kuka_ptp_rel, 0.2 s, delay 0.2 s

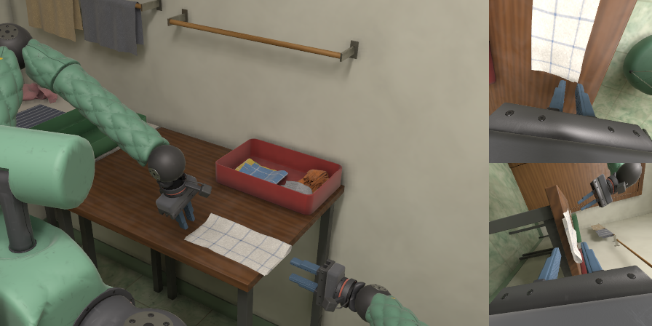R joints 80 71 -102 116 5 46 -25, 628 -216 -1, 0 100 0, 0 0 100, 40. L joints 128 36 -122 136 87 -65 7, 567 78 66, 31 0 -95, -95 0 -31, 20. Torso joints 457. Camera -357 -710 903, 73 48 -48, 56 -83 2

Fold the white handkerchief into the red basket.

R: PTP_REL {A1 -0.11, A2 -0.33, A3 0.16, A4 0.19, A5 0.07, A6 -0.52, A7 -0.02}
